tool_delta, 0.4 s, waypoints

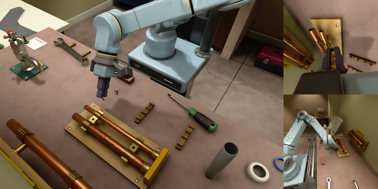R -110 443 396, -18 81 -55, 49 56 67, 9. Camera 530, 2 75 66, 100 -3 0

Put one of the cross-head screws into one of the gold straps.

R495490507505505465491
